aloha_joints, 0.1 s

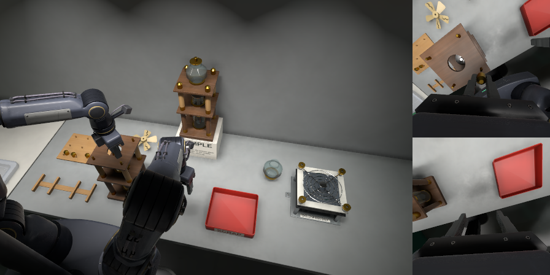R joints 15 3 14 124 -26 55 26, 328 -260 1051, 0 0 -100, -21 -98 0, 70. L joints -42 27 4 92 -16 76 14, 361 -32 1154, -1 0 -100, -61 -79 0, 21. Torso joints 586. Base. Camera -116 -468 1887, 63 15 -77, 21 -98 -2
[-0.734, 0.476, 0.072, 1.613, -0.278, 1.325, 0.250, 0.19, 0.259, 0.052, 0.241, 2.169, -0.448, 0.962, 0.459, 0.64, 0.586, 0.000, 0.000, 0.000]

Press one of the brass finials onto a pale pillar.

[-0.733, 0.475, 0.071, 1.615, -0.278, 1.324, 0.249, 0.00, 0.259, 0.052, 0.241, 2.169, -0.448, 0.962, 0.460, 0.64, 0.586, 0.000, 0.000, 0.000]
